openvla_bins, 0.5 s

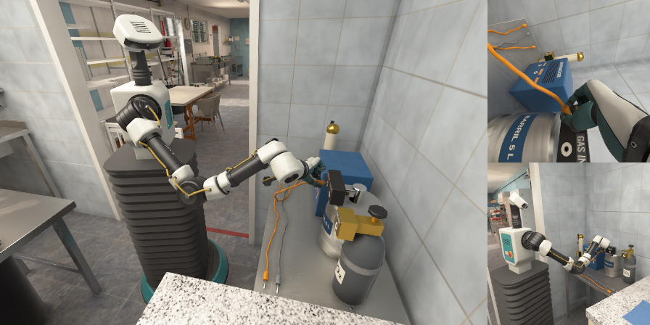R 271 70 781, 70 60 38, 21 -68 70, 3, tips 17 34 124, 16 60 125, 7 45 62, -10 43 56, -22 42 51. Base. Camera 711, -1 -87 -49

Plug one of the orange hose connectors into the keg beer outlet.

123 129 131 128 128 128 24 126 99 140 124 156 140 128 128 128 128 128 128 128 128 128 128 128 128
